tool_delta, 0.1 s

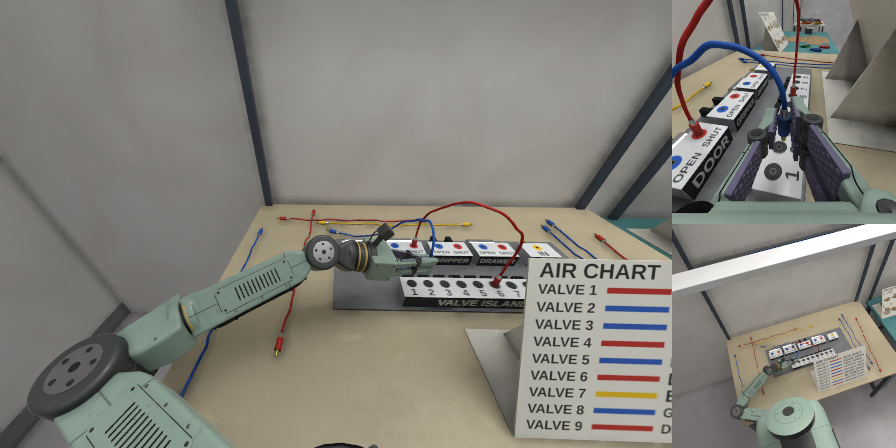R 202 378 391, 96 24 16, 16 0 -99, 14. Base. Camera 514, 0 57 82, 100 0 0

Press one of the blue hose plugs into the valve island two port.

R484493522503500499486 B500500500
